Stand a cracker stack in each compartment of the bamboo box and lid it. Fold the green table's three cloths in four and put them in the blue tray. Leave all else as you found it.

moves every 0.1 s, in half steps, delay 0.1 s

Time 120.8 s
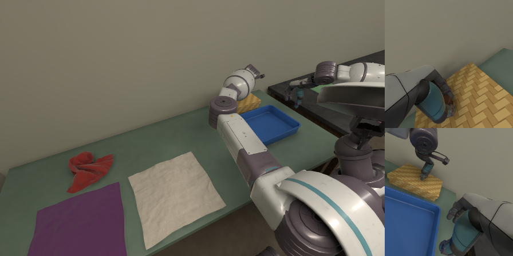C540 R638654481500600500482500598061t521517654i530598655m505598655e750611411 L571672534497600501538502407014t522463652i530428654m506427654e525615407

hold
hold
L499502502
L499504502
L500506500
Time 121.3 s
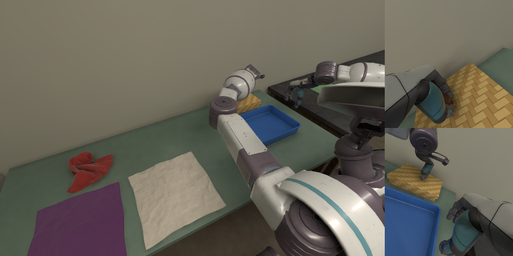C540 R638654481500600500482500598061t521517654i530598655m505598655e750611411 L571672534497600501538501407014t522462652i530428654m506427654e525615407

hold
L500508500
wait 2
L499510502t500493499i500504499m500503499
Lt500501500i500501500m500501500
Li500499500m500499500
Lt500501500
Lt500501500i500498500m500499500
Li500498500m500499500
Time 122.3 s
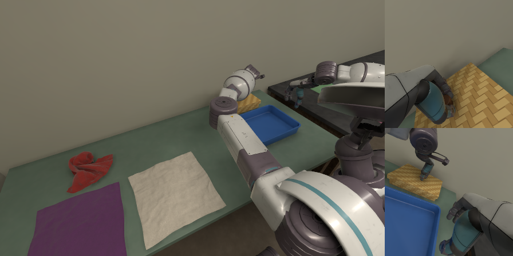C540 R638654481500600500482500598061t521517654i530598655m505598655e750611411 L571672534498600501538502407017t522464652i530427654m505425654e525616407

Lt500506500i500494500m500494499
Lt500512501i500485500m501489499
Lt500517501i499479500m500485500
Lt500521501i499478500m500487501
L501510498t500521501i499485500
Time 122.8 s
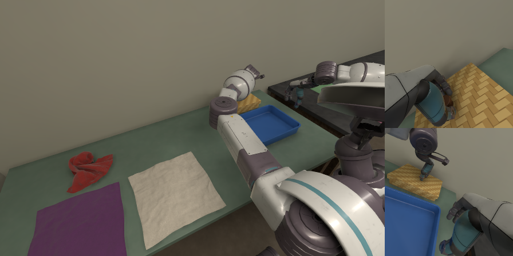C540 R638654481500600500482500598061t521517654i530598655m505598655e750611411 L571672534498600501538502407035t522470652i530413654m506414654e525616407

Lt500517501i500499501
Lt500512501i500505501
Li500507501
Lt500495500i500501500
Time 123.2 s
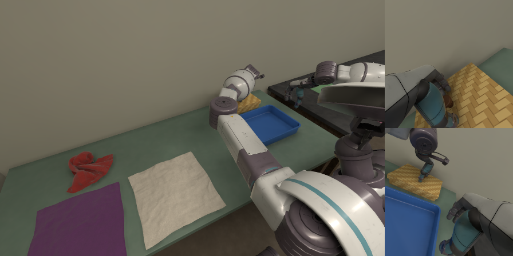C540 R638654481500600500482500598061t521517654i530598655m505598655e750611411 L571672534498600501538501407062t522487653i529402654m506407654e525616407

Lt500493500i500503500
hold
Rt500503500i500496500m501496500 L500500500t500493500
Rt500505500i500495500m501495500 L499478502t500493500
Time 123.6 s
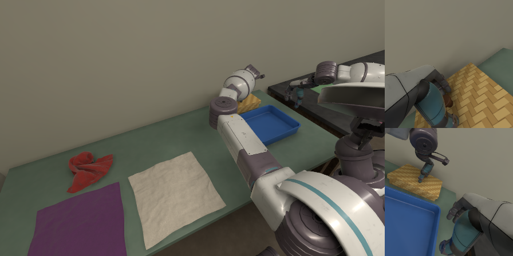C540 R638653480500600500482500598061t521517654i530598655m505598655e750611411 L571672534498600501538502407060t521486653i529404655m506407654e525616407

Rm500496500 L496448500t500494500
Rt500504499 L494418491i500503500m500501500e487454494
Rt500501500 L481418474t501491499i500507499m500503499e464454486
L463442450500502500500t500499500i501500500m501500500e429464473
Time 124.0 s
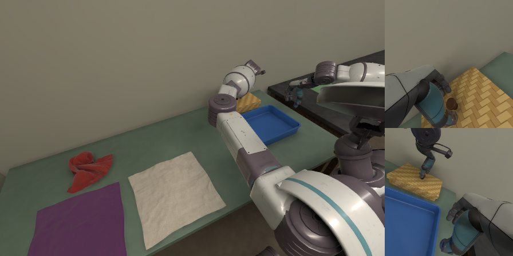C540 R638654481500600500482500598051t521522653i530593655m506594655e750611411 L570663533497600501538502407051t521479653i529407655m506407654e524611407

L445472434498504499500m500499500e399482457
L437492424498504496500e394492454
L438500422498504496500e395498445
Rt500501500 L439500421498504499500e402500442
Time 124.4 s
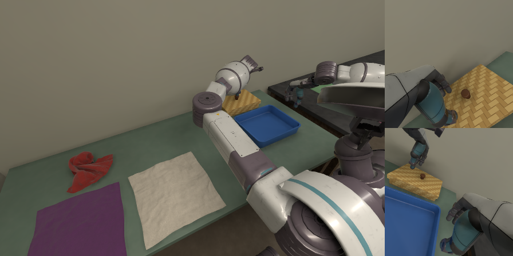C540 R638654481500600500482500598051t521522654i530593655m506594655e750611411 L561655521498600501536502407049t522477653i530407655m506407654e505605399

R501500498 L439500421498504499500e411500443
L439502421497504498500e414502438
R489502495 L438502420497504498500e420500436
R469504489500498500500 L438504420497504498500
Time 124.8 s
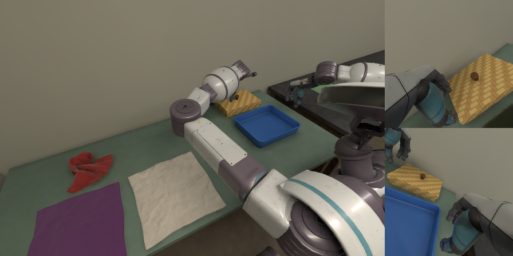C540 R638654481500600500482500598050t521523654i530593655m506594655e750611411 L548654504499600502533502406050t521477653i530407655m506407654e486605386

R444508480 L438502422
R423512472500496500500e457486553 L438502422497504498500
R411514469500496500500e445482560 L439504421
R407512467500496500500e437482564 L438508420
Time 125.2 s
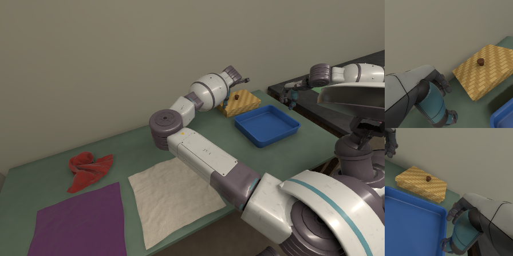C540 R627655477500600500480500598050t521523654i530593655m506594655e744609417 L535655488499600501531501405050t521477653i530407655m506407654e470606372

R407512464500496500500e430484564 L440510419498502499500
R407514464500496500500e427484565 L442512420e446504418
R406514466500496500500e421486561 L444516421e452504419
R407514467500496500500e417488559 L444518421e454508416
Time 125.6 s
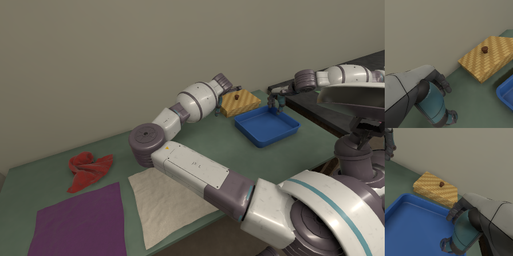C540 R608658469500600500478500597050t521523654i530593655m506594655e730606431 L523656471500600501530501405050t521477653i530407655m506407654e457608354

R407514467500494500500e414490556 L444518421e458510414
R407512464e412494553 L442516420
R407512464500496500500e407494549 L443516418
R407514464500496500500e404494545 L445518419
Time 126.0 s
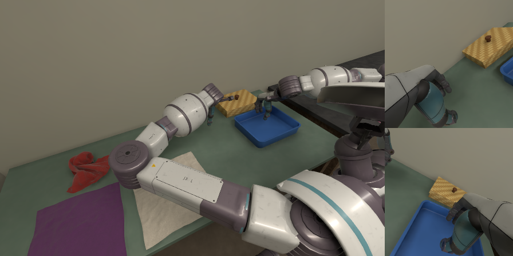C540 R588661462500600500475500597050t521523654i530593655m506594655e712603443 L511660454500600501530501405050t521477653i530407655m506407654e448610336

R410514466500496500500e406496539 L445518422
R413512468500496500500e407496533 L449516427
R426508474499496502500e423498524 L456510439
R449510479e443500515 L468512453
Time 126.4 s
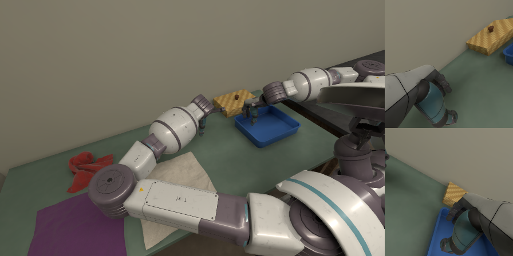C540 R569663455500600500472500596050t521523654i530593655m506594655e691602451 L499663438500600501530501405050t521477653i530407655m506407654e442612315

R470506488500498500500 L481506474
R488502497 L493502488
hold
hold
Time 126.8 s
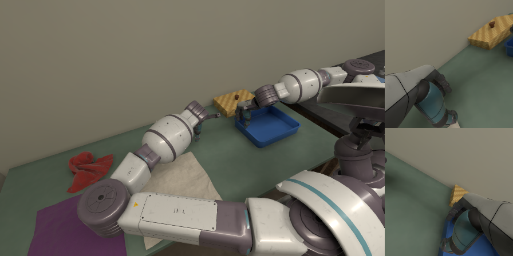C540 R561665452501600500470500596050t521523654i530593655m506594655e682602454 L494665431500600501530501405050t521477653i530407655m506407654e440613307

hold
B499501501
B498504502
B495509504
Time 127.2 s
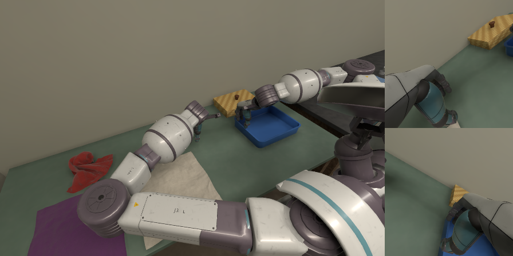C540 R561665452500600500470500595050t521523654i530593655m506594655e682602453 L494665431500600500530500405050t521477653i530407655m506407654e440613306

L498500499 B492515506
B489520508
B487524510
B484528511
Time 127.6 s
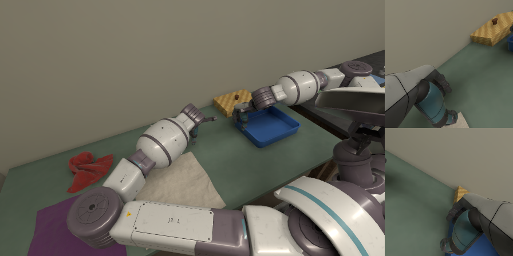C540 R555665446500600500469500595050t521523654i530593655m506594655e676602449 L488665424500600500531500405050t521477653i530407655m506407654e436613299

B482531513
B481533514
B480535515
B479537515
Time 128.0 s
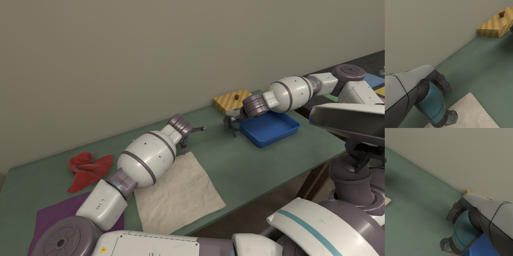C540 R541665431500600500465500594050t521523654i530593655m506594655e662602439 L475665407500600500535500406050t521477653i530407655m506407654e428613280

B479538516
B479538516
B479537516
B479536515
